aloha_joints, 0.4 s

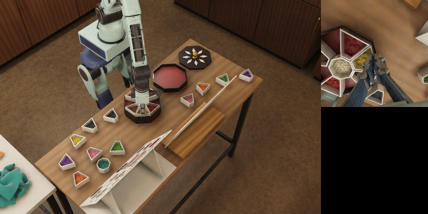R joints 18 35 -9 113 9 33 -79, 432 -193 87, 0 0 -100, 71 -71 0, 2. Torso joints 412. Base. Camera 1196 -950 1479, -41 47 -78, 75 66 1
[0.318, 0.604, -0.157, 1.978, 0.163, 0.576, -1.371, 0.02, 0.412, 0.000, 0.000, 0.000]

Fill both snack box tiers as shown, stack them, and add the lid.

[0.325, 0.606, -0.151, 1.978, 0.163, 0.571, -1.382, 0.12, 0.411, 0.000, 0.000, 0.000]
